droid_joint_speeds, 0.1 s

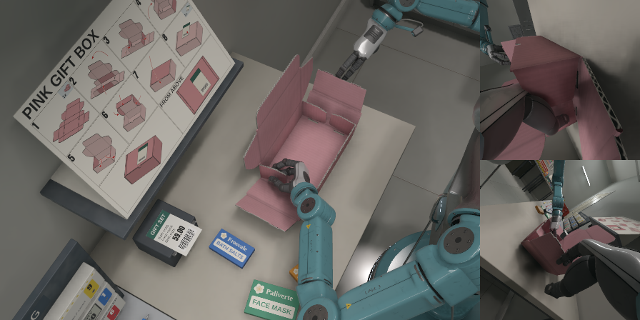R joints 31 51 -16 106 95 -66 -66, 496 -235 114, 31 24 -92, 11 95 29, 54, tips 16 20 126, 21 85 129, 4 93 125. L joints 59 46 -82 110 2 -30 -10, 551 106 32, 84 5 -53, -3 100 6, 0, tips 17 -39 122, 22 -51 124, 4 -51 123. Torso joints 239. Base. Camera 218 701 1377, 28 -39 -88, -87 -49 -7

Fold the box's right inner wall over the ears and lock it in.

[0.15, -0.32, -0.30, 0.42, -0.65, 0.30, 0.61, 0.44, -0.002, -0.063, -0.004, -0.001, 0.003, -0.012, -0.003, -0.048, -0.003, 0.00, 0.00, 0.00, 0.01, -0.01, -0.01, 0.00, 1.00, 0.000, 0.000, 0.000, 0.000, 0.000, 0.000, 0.000, 0.000, 0.000, 0.000, 0.000, 0.000, 0.00]
